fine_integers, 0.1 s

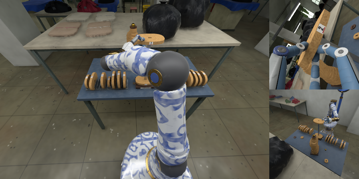R 607 24 373, 64 -77 5, 6 -1 -100, 11, tips 0 -21 147, 8 6 143, -5 7 143. Base. Head -7 49. Camera 18 142 644, 66 -8 -75, -12 -99 0
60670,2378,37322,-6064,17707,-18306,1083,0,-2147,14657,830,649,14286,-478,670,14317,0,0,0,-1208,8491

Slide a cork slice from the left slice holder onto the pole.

60678,2382,35604,-6049,17723,-18340,0,0,-1846,14508,880,454,14241,-478,475,14268,-3,-1,-2,-1190,8496
